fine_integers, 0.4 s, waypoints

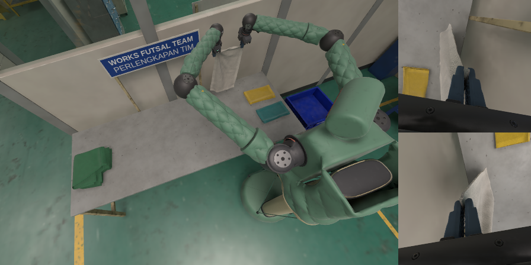R 953 -6 1293, 25 0 -97, -97 0 -25, 4. L 952 216 1293, 24 0 -97, 97 0 24, 4. Base. Camera -75 601 2160, 46 -7 -88, -33 -94 -9
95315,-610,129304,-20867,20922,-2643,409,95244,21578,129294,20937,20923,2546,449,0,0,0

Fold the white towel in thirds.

95334,-645,129293,-20891,20897,-2672,0,95284,21633,129208,20896,20941,2553,26,6,-1,0
